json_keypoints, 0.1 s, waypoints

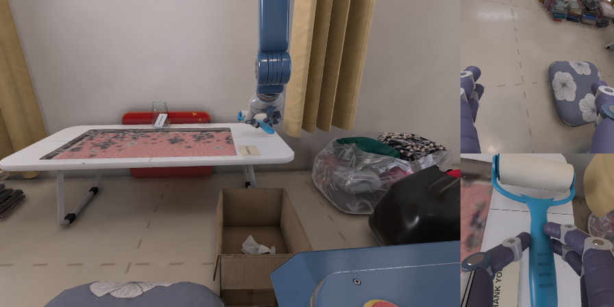R 233 -675 316, -8 -70 -71, -99 -5 16, 15, tips 0 -15 144, 12 16 146, -12 19 147. L 523 237 418, 66 -39 -64, -29 -92 27, 126, tips 0 75 145, 12 -74 147, -12 -74 147. Camera 393 57 504, -8 -93 -36, -100 8 0
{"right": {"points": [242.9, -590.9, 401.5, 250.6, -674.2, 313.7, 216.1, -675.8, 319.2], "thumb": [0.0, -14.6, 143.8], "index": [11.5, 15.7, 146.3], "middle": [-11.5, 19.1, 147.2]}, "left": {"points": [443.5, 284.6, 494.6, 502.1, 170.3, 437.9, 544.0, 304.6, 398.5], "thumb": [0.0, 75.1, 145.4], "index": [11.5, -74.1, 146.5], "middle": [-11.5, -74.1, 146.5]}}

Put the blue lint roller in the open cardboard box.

{"right": {"points": [244.5, -576.7, 436.9, 242.7, -666.2, 356.3, 222.7, -666.2, 359.4], "thumb": [0.0, 12.9, 129.3], "index": [11.5, -8.8, 134.3], "middle": [-11.5, -9.9, 134.1]}, "left": {"points": [443.1, 285.1, 494.7, 501.8, 170.8, 438.0, 543.7, 305.1, 398.7]}}
